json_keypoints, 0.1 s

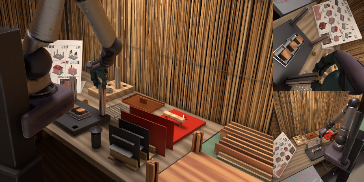R 351 -86 177, 25 -7 -97, 33 94 1, 16, tips 16 31 124, 25 62 125, 7 62 125, -10 43 56, -22 42 51. Base. Camera -674 -709 654, 84 38 -39, 41 -91 2
{"arm": {"points": [321.1, -77.2, 292.7, 345.2, -103.0, 176.7, 357.0, -69.1, 177.1], "thumb": [15.5, 31.1, 124.1], "index": [24.8, 61.9, 125.5], "middle": [7.3, 62.1, 125.0], "ring": [-9.8, 43.0, 55.5], "little": [-21.8, 41.6, 50.6]}, "base": [0.0, 0.0, 0.000]}

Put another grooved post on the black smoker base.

{"arm": {"points": [321.0, -76.6, 285.3, 347.6, -95.5, 169.4, 354.4, -75.7, 169.6], "thumb": [19.0, 58.1, 113.1], "index": [21.9, 47.2, 120.3], "middle": [5.4, 49.7, 119.7], "ring": [-9.9, 43.2, 55.2], "little": [-21.0, 40.8, 51.3]}, "base": [-0.1, 0.1, 0.000]}
